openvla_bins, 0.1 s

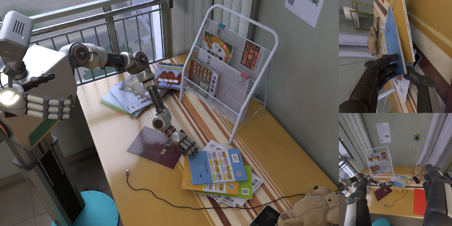R -300 -55 882, 82 -16 55, 51 63 -59, 126, tips 0 -75 145, 23 74 147, 0 74 147, -23 74 147. L 121 209 1694, 71 70 -8, -31 42 85, 2, tips 0 16 144, 23 -2 146, 0 -3 145, -23 -4 145. Base. Camera 1444, -4 -69 -72

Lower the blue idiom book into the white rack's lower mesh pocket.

128 128 128 128 128 128 255 128 128 128 128 128 128 128 128 128 128 128 128 129 120 117 128 128 128 0 128 128 128 128 128 128 128 128 128 128 128 128 128 128 128
